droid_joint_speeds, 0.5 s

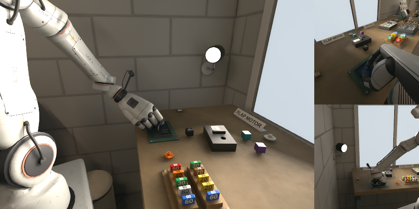R joints -46 3 133 -82 73 159, 512 168 25, 60 10 -79, 17 -99 1, 2, tips 25 50 154, 26 82 156, 9 65 89, -14 61 80, -31 59 72. Torso joints 385. Base. Camera 192 -420 370, 44 82 -36, 88 -48 -1

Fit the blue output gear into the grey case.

[0.00, 0.00, 0.00, 0.00, 0.00, 0.00, 0.94, 0.000, -0.015, 0.002, 0.000, 0.016, 0.003, 0.000, 0.000, 0.000, 0.000, 0.000, 0.000, 0.000, 0.000, 0.000, 0.000, 0.000, 0.000, 0.000]
